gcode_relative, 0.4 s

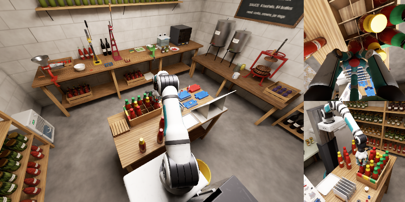R 681 -267 219, -2 -1 -100, 30 -95 0, 21, tips 0 -18 146, 17 -6 146, 10 15 146, -11 15 147, -18 -6 146. Base. Camera 16 146 1010, 61 -33 -72, -47 -88 0

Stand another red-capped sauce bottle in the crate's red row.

G91 G1 X-0.5 Y0.8 Z-3.2 A0.0 B0.0 C0.0 S23.5
M100 (thumb) 0.0 -14.1 7.5
M100 (index) 20.2 -5.2 11.6
M100 (middle) 10.0 16.1 11.5
M100 (ring) -12.3 17.6 11.7
M100 (little) -19.2 -6.2 12.6
